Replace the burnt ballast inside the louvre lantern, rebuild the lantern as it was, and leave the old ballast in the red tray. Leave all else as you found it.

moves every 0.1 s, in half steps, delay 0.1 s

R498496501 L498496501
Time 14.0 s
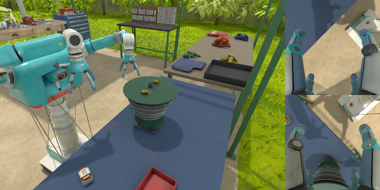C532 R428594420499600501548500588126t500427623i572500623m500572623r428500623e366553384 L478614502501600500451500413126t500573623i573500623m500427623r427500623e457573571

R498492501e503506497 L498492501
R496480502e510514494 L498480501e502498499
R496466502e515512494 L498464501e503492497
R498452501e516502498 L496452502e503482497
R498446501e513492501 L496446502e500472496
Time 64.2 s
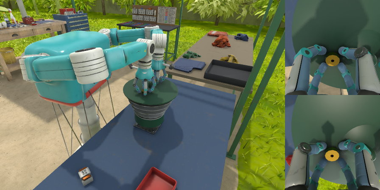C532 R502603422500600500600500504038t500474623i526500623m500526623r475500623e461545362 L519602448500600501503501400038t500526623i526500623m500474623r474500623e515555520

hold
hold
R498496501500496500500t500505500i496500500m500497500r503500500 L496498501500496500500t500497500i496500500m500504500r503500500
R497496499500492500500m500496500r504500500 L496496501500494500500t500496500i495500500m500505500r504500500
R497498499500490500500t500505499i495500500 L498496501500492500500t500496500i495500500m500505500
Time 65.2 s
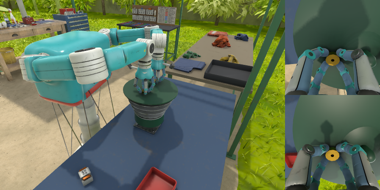C532 R502603422500600500598500519025t500481623i519500623m500520623r480500623e461545362 L518602449500600500519500402026t500520623i519500624m500481623r480500623e515555521

R498498501498398501500t500514493i480500489m500482490r519500490 L498498501500398500500t500492496i486500493m500514493r512500494
R498496501500396500500t500511494i484500492m500486493r515500492 L497496499500396500500t500491496i486500493m500514493r513500493
R498496501500396500500t500510495m500487494r514500493e502510499 L497496499502396499500i486500493m500514493r513500493
R498496501498396501500i486500493 L498496501502396499500i485500492m500515492r514500493
R498496501498396501500 L498496501499394498500t500490495i483500491m500517491r516500492
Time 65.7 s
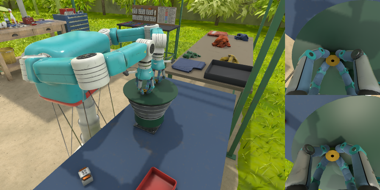C532 R502603422500600500541500591022t500483622i517500622m500518621r482500622e461549361 L518602449500600500591501459021t500518622i517500622m500483622r482500621e514554521

R498496501500394500500 L498494501499394498500
R498496501500394500500e503508501 L498494501500394500500t500489494i482500490m500518490
R498496501498394501500 L500496500500394500500r517500491
R498496501498396501500 L500496500500396500500
R498496501500396500500 L500494500502396499500t500488494i480500489m500520489r518500490
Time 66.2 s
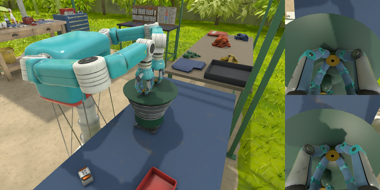C532 R502603422499600500446500584022t500483622i517500622m500518621r482500622e462552361 L518602448500600499584500553021t500517621i517500622m500483622r483500621e514551521

R498496501500394500500e499504498 L498494501502394499500r519500490
R498494501498402501500 L498496501500402500500
R498492501498438501500t500511494i484500492r515500492 L499494503500438500500
R498490501t500512494i482500491m500484492r517500491 L498490501
R498492501
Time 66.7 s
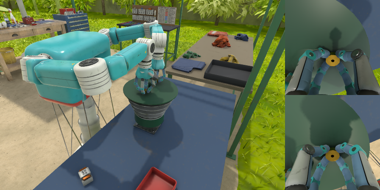C532 R502602422499600500403499524021t500483622i517500622m500518621r482500622e462554362 L518601448500600500523500597020t500517621i516500622m500484622r483500621e513549521

hold
hold
R498480501 L499480503
R495464497 L498464507
R487456481 L494458527
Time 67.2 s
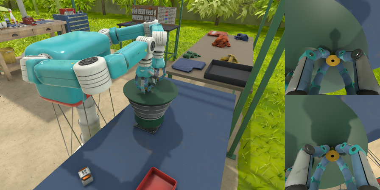C532 R502599422499600500403500524021t500483622i517500622m500518621r482500622e462553362 L519599449500600500524500597020t500517621i516500622m500484622r483500621e513548521

R479458461 L489462550
R467470437 L487474576e496478577
R457484415 L484486598
R452494404 L481494607
R452498404 L483498607
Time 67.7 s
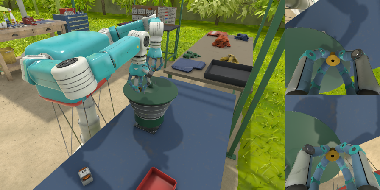C532 R494592406500600500403500524021t500483622i517500622m500518621r482500622e454549350 L516592468500600500524500597020t500517621i516500622m500484622r483500621e512542537

R452498404e420496431 L485506608500504500500
R452502406 L484518604500512500500
R453516408 L484542592500520500500
R457534413 L488566578503526501500
R463556426 L491584556503528501500
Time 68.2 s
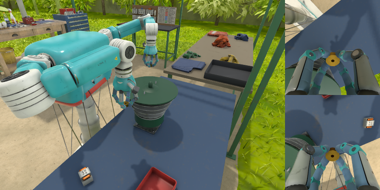C532 R482595380500600500403500524021t500483622i517500622m500518621r482500622e432551331 L512600495500600499534501594020t500517621i516500622m500484622r483500621e504545566

R469576439 L493596536500528500500
R476588453498498501500 L495604523500528500500
R480594465 L497604511500528500500
R484598470 L499606503500530500500e513550489
R484600472 L498606501500528500500
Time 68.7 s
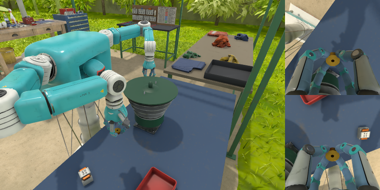C532 R475619366499600500403499523021t500483622i517500622m500518621r482500622e417559324 L511628503500600500558500581020t500517621i516500622m500484622r483500621e502558573

R486600475t500513494i481499490m500483492r518499490 L498606501500524500500
R487602479t500514492i479499488m500481490r521499488 L499604503499518498500
R490602482i479499488r521499488 L499594503499510498500
R491598486i479499488r520499488e501542502 L498578501
R492588490i479499488r520499488e506538504 L498556501
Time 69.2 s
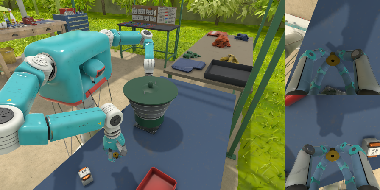C532 R472647360499600500403499523021t500483622i517500622m500518621r483500622e413571323 L511656503500600500571500570020t500517621i516500622m500484622r483500621e505573570

R496576493 L498542501500500500500
R497556497 L500530500e503514491
R498538501 L498522501
R500528500 L498510501
R498522501 L498502501
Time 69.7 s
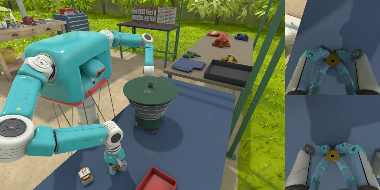C532 R471665358500600500403500523021t500483622i517500622m500518621r483500621e414580324 L511666502500600500572500570020t500517621i516500622m500484622r483500621e505580567

R498512501
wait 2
R500496500t500511495i484499491m501486493r515499492 L498498501t500490495i485501492m499515492r514501493
R500494500t500504499i494500498m500495498r505500498 L498494501t500497499i495500498m500505498r505500498
R500494500t500499500i501500500m500501500r499500500 Lt500501500i501500500m500499500r499500500
R498488501t500498499i502500500m500502500r498500500 L500488500t500502500i502500500m500498500r498500500
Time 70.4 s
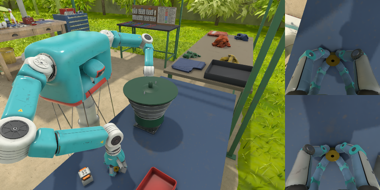C532 R471667358500600500403500523022t500483622i517500622m500518621r482500622e415582324 L511666502500600500572500570021t500518622i517500622m500483622r482500621e505580568

R498468501t500497499i503500500m500503500r498500500 L500466500t500503500i503500500m500497500r497500500
R500442500t500496500i504500500m500504500r497500500 L500438500t500504500i504500500m500496500r496500500
R499420503500506500500t500487501i513500500m500513501r488500501 L498414501500502500500t500507501i508500501m500492501r493500501
R499408503500516500500t500480501i520500500m500520501r480500501 L498396501500504500500i508500501m500492501
R499414503500540500500i518500501 L498390501500512500500t500504501r495500501e495436510
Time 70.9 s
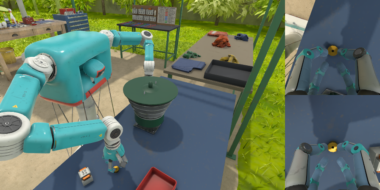C532 R471656358500600500403500525035t500476622i524500623m500524622r477500622e413576323 L511654502500600500572500570033t500524622i522500623m500478622r477500622e505573570

R501424504500562500500t500490500r489500500e493482498 L500388500500522500500t500502500e493432511
R502438506502572499500e497470499 L499388498500532500500t500502500m500498500e489436512
R500448506501574497500i502500500r497500500 L499390498500540500500i501500500
R502448506499574498500 L499390498501544502500r499500500
R504448507500574500500 L499386492501546502500
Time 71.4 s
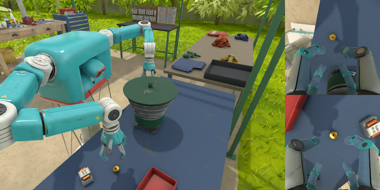C532 R472637359500600500431500572069t500459623i541500623m500541623r459500623e411567322 L511624502500600500586500551043t500528623i528500623m500472623r472500623e502556573

R503452508500572500500 L499390479500546500500
R505450509500574500500 L499394465500546500500
R503450509502574499500 L498410444500546500500
R505450509501574497500 L498428425500544500500e530470425
R505452509499574498500 L498452406500544500500
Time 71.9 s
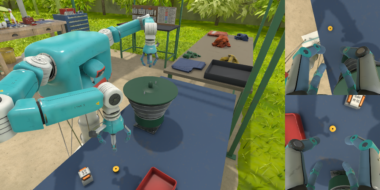C532 R473623362500600500493500600069t500459623i541500623m500541623r459500623e412562322 L511596494500600500600500509044t500529623i528500623m500471623r472500623e504545567

R504450511500574500500e510474505 L499474395500546500500
R506450513502574499500 L500490391500546500500
R506450513502574499500 L500496391500544500500
R504452513500574500500 L498498391498540501500
R505452515499574498500 L498498391497534499500
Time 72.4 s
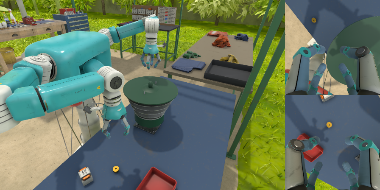C532 R475610365500600500559500580069t500459623i541500623m500541623r459500623e415556324 L511589466500600501594501466044t500529623i528500623m500471623r472500623e512543538

R508448516499570498500 L497498396499526498500
R508444516502564499500 L497498402500516500500
R507442515502546499500 L498498418
R505448515500526500500 L499498439497502499500
R501468510500512500500 L498498469
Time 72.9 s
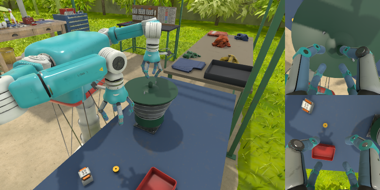C532 R477596368500600500594500533069t500459623i541500623m500541623r459500623e419551326 L511589438499600501585501447044t500529623i528500623m500471623r472500623e510544510

R499488504
L498496501
hold
hold
hold
L496516501
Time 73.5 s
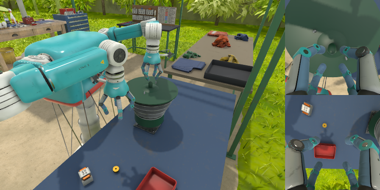C532 R477592370500600500596500528069t500459623i541500623m500541623r459500623e420549326 L511589434500600500585500447044t500529623i528500623m500471623r472500623e509544506

L497532503
L497536503
L499532503
L498530501
L498526501
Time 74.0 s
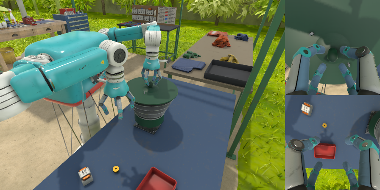C532 R477592370500600500596500528069t500459623i541500623m500541623r459500623e420549326 L510597435500600500585500447044t500529623i528500623m500471623r472500623e510548507

L498516501
hold
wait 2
Lt500492500i491500500m500508500r508500500
Lt500489500i488500500m500512500r511500500
Lt500489500i487500500m500512500r512500500
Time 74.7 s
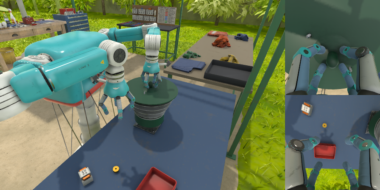C532 R477592370500600500596500528069t500459623i541500623m500541623r459500623e420549326 L510601435500600500585500447041t500527623i527500623m500473623r473500623e511550507

Lt500495500i496500499m500505499r505500499
Lt500489495i483500491m500517492r517500492
Lt500476484i466500474m500534475r533500475
Lt500467471i456500454m500543455r543500455
Lt500466470i456500451m500544451r544500452
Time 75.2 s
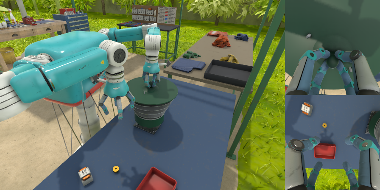C532 R477592370500600500596500528069t500459623i541500623m500541623r459500623e420549326 L510601435500600500585500447017t500515622i515500622m500484622r484500622e511550507

L498486501t500467471i457500452
L496472501t500468472i458500453
L499456503r544500452
L501444508
L505440528
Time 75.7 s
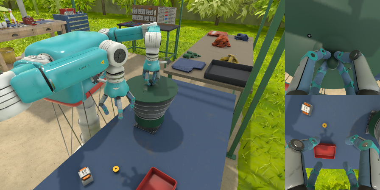C532 R478592370500600500596500528069t500459623i541500623m500541623r459500623e420549326 L511597435500600500585500447016t500513621i513500621m500484622r484500621e511548507

L515450558
L524468585
L527484601
L528492604
L528494604
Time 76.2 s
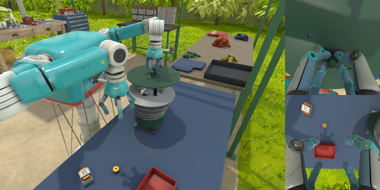C532 R478592370500600500596500528069t500459623i541500623m500541623r459500623e420549326 L516587452500600500585500447016t500513621i513500621m500484622r484500621e513544524

L528492604
L528492604
L528494604
L528494604e473498591
L528494604
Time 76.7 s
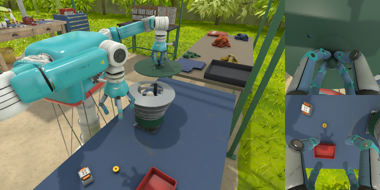C532 R478592370500600500596500528069t500459623i541500623m500541623r459500623e420549326 L524588481500600500585500447016t500513621i513500621m500485622r484500621e510546551

L528494603
L528498603
L529506602
L528520598
L526534592
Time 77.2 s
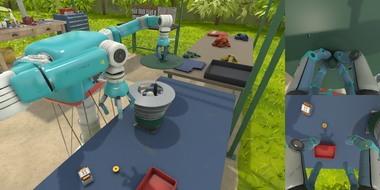C532 R478592370500600500596500528069t500459623i541500623m500541623r459500623e420549326 L533589509500600500585500447016t500513621i513500621m500485622r484500621e500547573

L525546589i458499454m499544450r544499451
L523556583
L522564579
L518568574
L519570572
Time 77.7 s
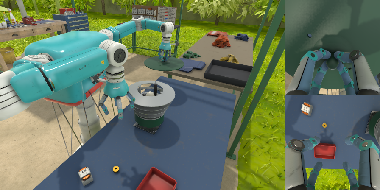C532 R478592370500600500596500528069t500459623i541500623m500541623r459500623e420549326 L540604533500600500585500447016t500513621i513500621m500485622r484500621e490551586

L519570572
L519572570e489514512
L518574566e494518508
L515578558e499522504
L513586551
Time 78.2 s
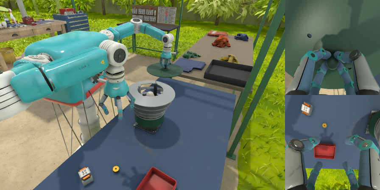C532 R477592370500600500596500528069t500459623i541500623m500541623r459500623e420549326 L546626552500600500585500447016t500513621i513500621m500485622r484500621e486556591

L510588537t499469473i458499455m499544450r544499451
L506584523t499469473i458499455m499544450r544499451
L502574512t499469473i458499455m499544450r544499451
L497560505t499469473i458499455m499544450r544499451
L498544501t499469473i458499455m499544449r544499450
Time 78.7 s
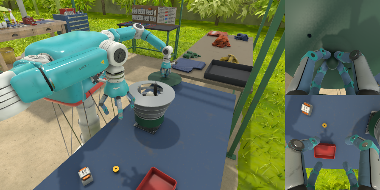C532 R478592370500600500596500528069t500459623i541500623m500541623r459500623e420549326 L549651561500600500585500447016t500514621i513500621m500485622r484500621e489566589

L497532499t499469473i458499455m499544449r544499450
L497522499t499469473i458499455m499544449r544499450
L496518501t499469473i458499455m499544449r544499450
L498510501t499469473i458499455m499544449r544499450
Lt499469473i458499455m499544449r544499450
